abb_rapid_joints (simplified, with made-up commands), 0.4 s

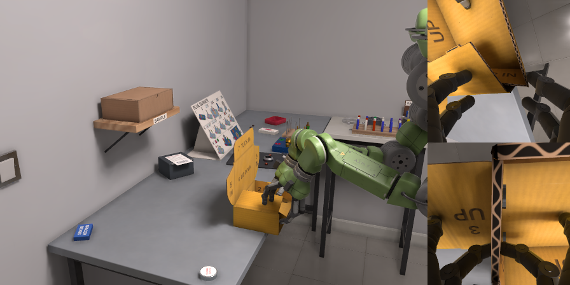R joints -14 -13 28 90 23 -98 -45, 520 -114 880, 42 -1 -91, 2 100 0, 126, tips 18 -78 146, 18 80 143, -18 6 138, -18 -8 138. L joints -14 -48 64 91 27 -94 19, 447 109 948, 47 -10 -88, -80 37 -47, 66, tips 18 41 147, 18 -41 146, -18 -39 147, -18 39 146. Torso joints 790. Base. Camera 193 1173 1525, 38 -87 -31, -92 -40 -2
T_ROB_R: MoveAbsJ [-14.3,-12.7,28.4,90.0,23.2,-97.9,-45.3], v10, fine, tool0;
T_ROB_R: g_MoveTo 126.1;
T_ROB_R: Set_thumb [18.0,-77.7,146.0];
T_ROB_R: Set_index [18.4,80.0,143.4];
T_ROB_R: Set_middle [-18.4,6.3,138.0];
T_ROB_R: Set_ring [-18.4,-7.6,138.4];
T_ROB_L: MoveAbsJ [-14.0,-47.9,63.8,91.3,27.2,-93.8,19.0], v10, fine, tool0;
T_ROB_L: g_MoveTo 66.0;
T_ROB_L: Set_thumb [18.4,41.5,146.6];
T_ROB_L: Set_index [18.4,-40.6,146.4];
T_ROB_L: Set_middle [-18.4,-39.3,146.6];
T_ROB_L: Set_ring [-18.4,39.2,146.5];
Set_torso [789.9];
Set_base [0.0,0.0,0.0];

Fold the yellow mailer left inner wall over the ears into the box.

T_ROB_R: MoveAbsJ [-14.2,-12.4,27.3,89.0,22.9,-96.3,-46.2], v20, fine, tool0;
T_ROB_R: Set_thumb [19.8,-64.7,151.1];
T_ROB_R: Set_index [18.4,71.1,147.1];
T_ROB_R: Set_middle [-18.4,-4.7,132.9];
T_ROB_R: Set_ring [-18.4,2.7,134.0];
T_ROB_L: MoveAbsJ [-11.2,-40.6,66.9,82.4,33.9,-101.4,17.2], v100, fine, tool0;
T_ROB_L: g_MoveTo 17.0;
T_ROB_L: Set_thumb [18.4,19.8,142.0];
T_ROB_L: Set_index [18.4,-12.6,140.9];
T_ROB_L: Set_middle [-18.4,-11.5,140.6];
T_ROB_L: Set_ring [-18.4,11.1,140.6];
Set_base [0.1,0.0,0.0];
